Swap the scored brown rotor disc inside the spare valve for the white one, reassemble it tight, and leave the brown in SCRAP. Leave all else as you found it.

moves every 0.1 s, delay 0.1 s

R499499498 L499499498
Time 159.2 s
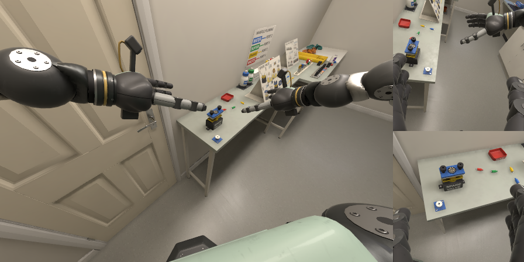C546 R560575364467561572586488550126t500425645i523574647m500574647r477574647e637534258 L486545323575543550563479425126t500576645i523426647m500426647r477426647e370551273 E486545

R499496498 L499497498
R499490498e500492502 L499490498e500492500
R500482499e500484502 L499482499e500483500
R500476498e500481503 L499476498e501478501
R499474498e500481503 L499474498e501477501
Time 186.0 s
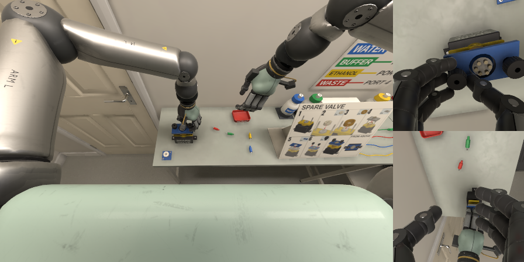C561 R540591335476595519499519402044t500468645i523530646m500530646r477530646e622533290 L488634335500600500401500517021t500518645i523489645m500479647r477488645e422533320 E500560

L500499497500445500500t500496499i500498501e501499500
L500499498500445500500t500497499i500499500m500505498r500499500e502499500
L500500498500446500500t500499500m500502500
L499499498500454500500t500500499i500501499m500499500r500500499e499507501
L499499499500491500500i500500499
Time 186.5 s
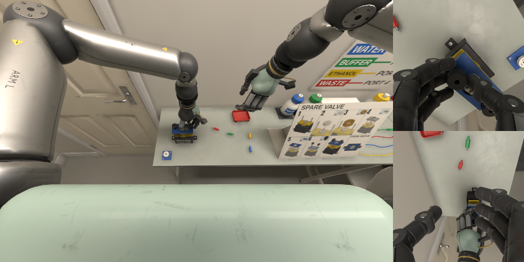C561 R540592335476595519499519402044t500468645i523530646m500530646r477530646e622533291 L488635335500600500435500424023t500519645i523487646m500478647r477487645e422534320 E500560

L499500499500532500500t500501500i500499500m500499500r500499500
L499500499500551500500t500501500m500499500r500498501e505489499
L499499499500554500500t500503500i500496501m500497500r500496501
L499499499500554499500t500507500i500490501m500494500r500491501
L499499499500554499500i500490501m500496500r500490501e505486497
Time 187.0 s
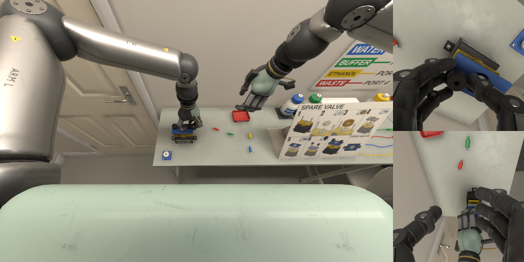C561 R540592335476595519499519402044t500468645i523530646m500530646r477530646e622533291 L488635335499600500408499461027t500521645i523486645m500476647r477486645e424531320 E500560

L498499499500554500500i500492501m500499499
L499499499500554500500t500502500m500502499
L499499499500554500500r500498500
L499499499500554500500e509487497
L499499499500554500500i500499500m500501500
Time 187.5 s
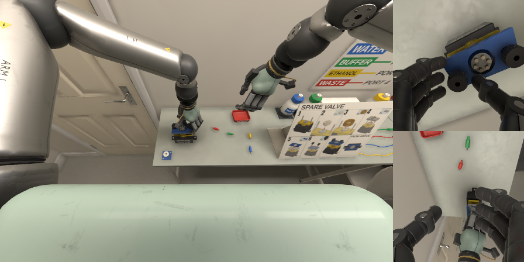C561 R540591335476595519499519402044t500468645i523530646m500530646r477530646e621533291 L488635335500600500419500559035t500527645i523476647m500474647r477476646e427524318 E500560

L499499499499554500500e509487497
L499499499499554500500
L499499499500554499500e510487496
L498500498500554499500e503495498
L498499499500553500500
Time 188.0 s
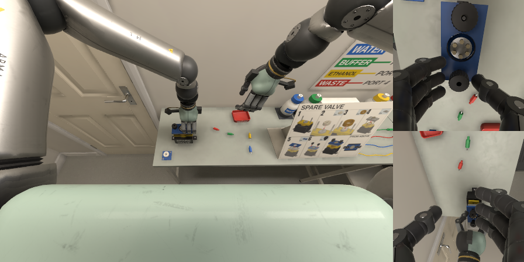C561 R540592335476595519499519402044t500468645i523530646m500530646r477530646e621533291 L488635335500600500509500600034t500527645i523475647m500475647r477476646e432516316 E500560

L499500498500554500500e500503501
L499499499500554500500
L499499499499555500500e498503501
L499499499500555499500
L499500498500554499500e498502501
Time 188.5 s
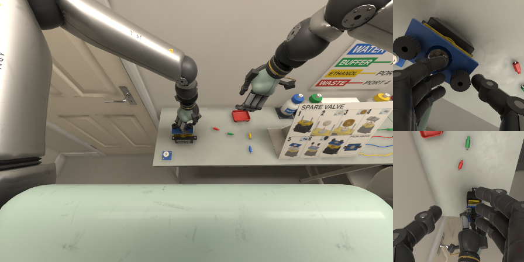C561 R540592335476595519499519402044t500468645i523530646m500530646r477530646e621533291 L488635335499600500590500544034t500527645i523475647m500475647r477476646e432515316 E500560

L499499498500554500500
L499499499500554500500e500503501
L499499499500554500500
L499500499499553500500e499504502
L499499499500554500500t500498500i500502500m500502500r500501500
